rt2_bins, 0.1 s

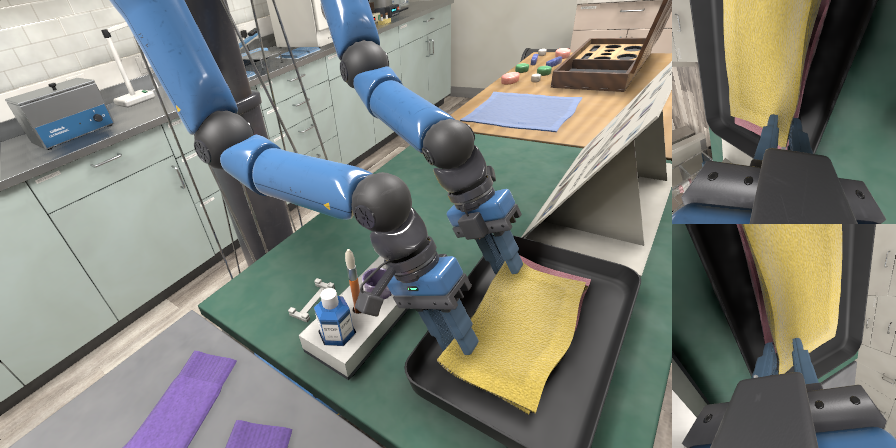R 616 -211 42, 47 1 -88, 88 1 47, 24. L 611 -28 41, 47 1 -88, -88 -1 -47, 18. Base. Camera 781 -554 507, -60 57 -56, 75 64 -15

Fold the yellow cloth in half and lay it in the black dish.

0 128 128 128 128 128 128 189 128 128 128 128 128 128 189 128 128 128
